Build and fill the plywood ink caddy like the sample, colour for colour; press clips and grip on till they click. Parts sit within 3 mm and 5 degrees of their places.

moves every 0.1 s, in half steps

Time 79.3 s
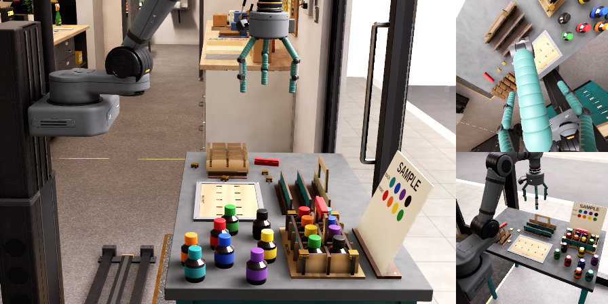C517 R526572628501600500500500400128e468498641

hold
B500495500
B500482500
B500466500
B500457500
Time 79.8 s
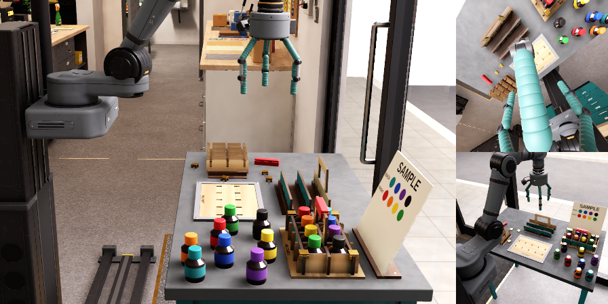C517 R526572619501600499500499400128e468498635

B500458500
B500469500
hold
hold
hold
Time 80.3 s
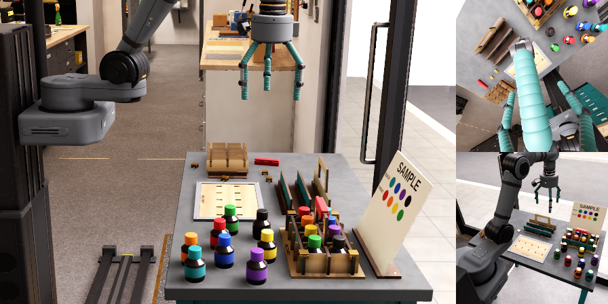C517 R526572607501600500500500400128e468498621

hold
hold
hold
hold
hold
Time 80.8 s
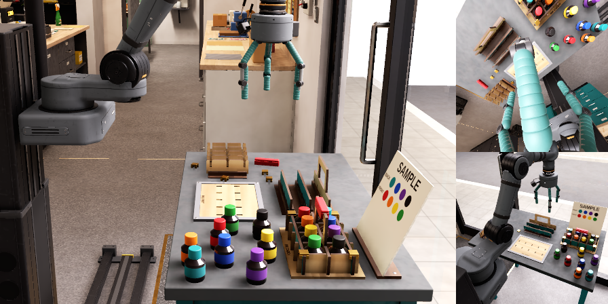C517 R526572608501600500500500400128e468498622

R500504500
R500518498e500518500
R500534498e500536500
R500542500e500544500
R500538502e500542500
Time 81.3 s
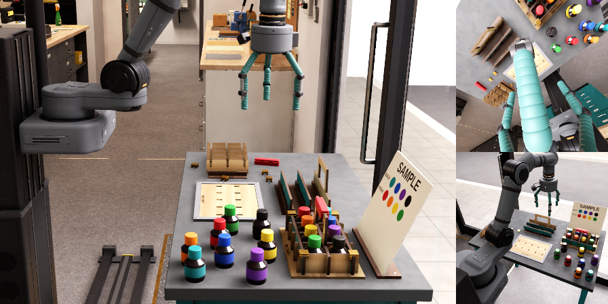C517 R526580608501600500500500400128e468504622

R500528500e500530500
Re500514500
hold
hold
hold
R493514522500500500493
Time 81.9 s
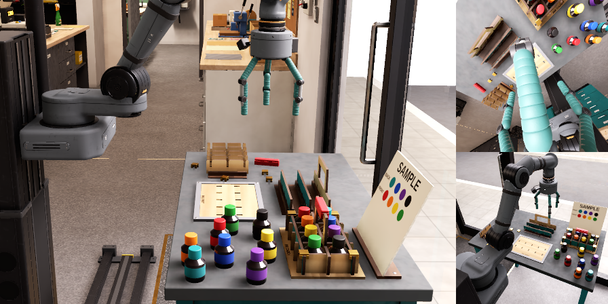C517 R526582608501600500500500400128e468508622

R488530543500500500480
R482544567
R478552579500500500471
R475556587
R473556587500500500473
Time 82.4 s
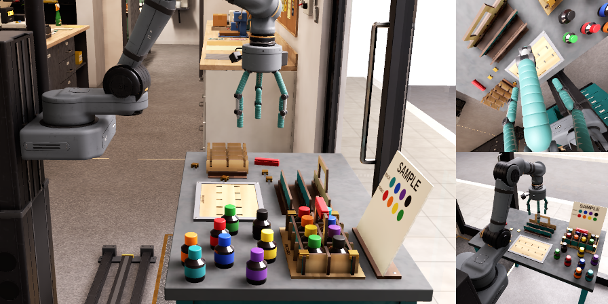C517 R521594625501600500500500400100e464505632

R473556587
R473558587500500500478
R475558587
R475558587500500502480
R475558587
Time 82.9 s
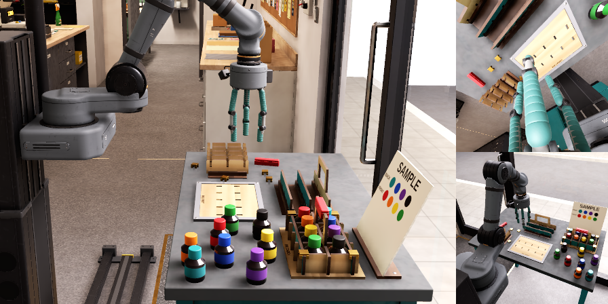C517 R515608646500600500500500400067e464505645

R475556587502500500478
R473556587
R473556587500502500482
R476554585
R478552579502500498487
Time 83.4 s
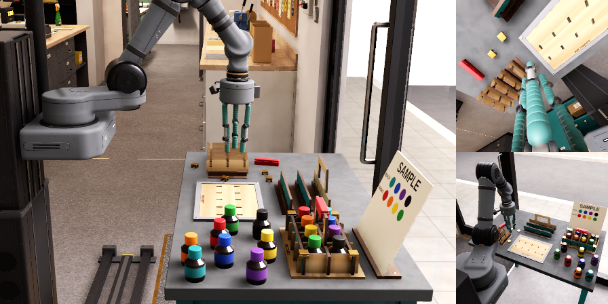C517 R507625672499600499499499400032e468510661

R485538557
R490524538
R495512518500500500500
hold
hold
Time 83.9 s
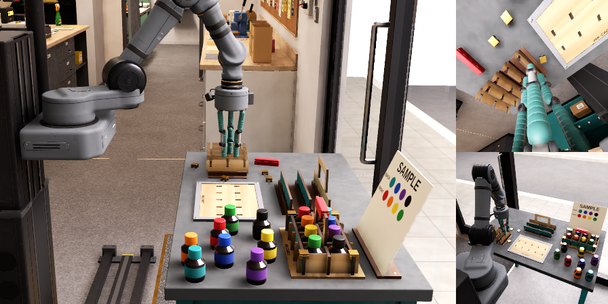C517 R505631681500600500499500400026e470512668

hold
hold
hold
R500520498
R498538498500498500500
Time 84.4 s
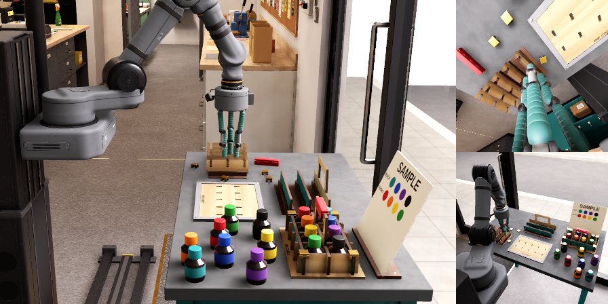C517 R505633681500600500499500400026e471513668

R498544498
R500538500502500500474
R500522500
R500508500500500500500
hold
